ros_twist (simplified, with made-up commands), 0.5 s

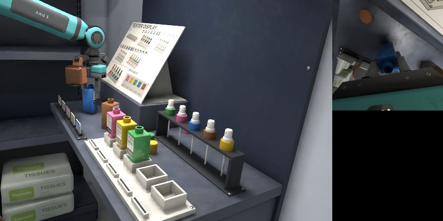R 530 344 877, 0 0 -100, 91 -41 0, 44. Camera 650 -708 1165, 17 94 -31, 99 -15 9

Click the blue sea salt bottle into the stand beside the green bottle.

twist: {linear: {x: 0.015, y: -0.208, z: 0.126}, angular: {x: 0.00, y: -0.01, z: 1.20}}
gripper: {position: 0.034}
